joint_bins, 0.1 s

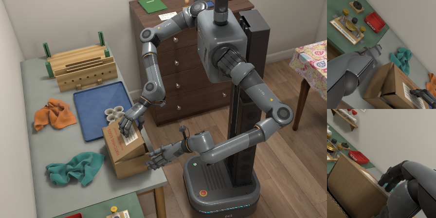R joints 66 20 -92 95 0 -52 95, 518 214 157, 28 26 -92, 79 49 38, 64, tips 17 6 124, 27 86 125, 6 86 125, -16 82 121. L joints -43 49 29 111 -74 47 -135, 412 390 238, 43 -85 -30, -68 -52 52, 28, tips 58 -103 74, 33 -142 96, 6 -153 102, -22 -143 99. Torso joints 765. Base. Camera 496 1480 1456, -8 -73 -68, -98 16 -6

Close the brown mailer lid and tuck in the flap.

129 129 129 129 135 129 126 168 128 125 128 128 130 128 128 129 128 128 128 128 128 128 128 128 128 128 128 74 128 128 128 128 128 128 128 128 128 128 128 128 128 128 128 128
